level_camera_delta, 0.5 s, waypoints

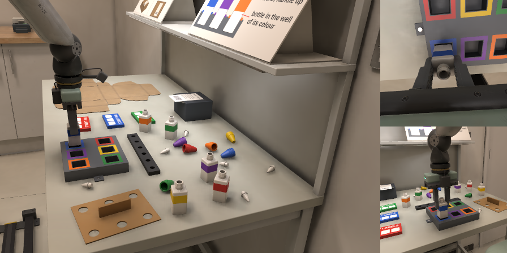R -310 381 857, 0 100 0, 39 0 -92, 31. Base. Camera 465, 2 39 92, 100 -5 0

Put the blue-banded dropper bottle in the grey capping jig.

R499513499500500500490
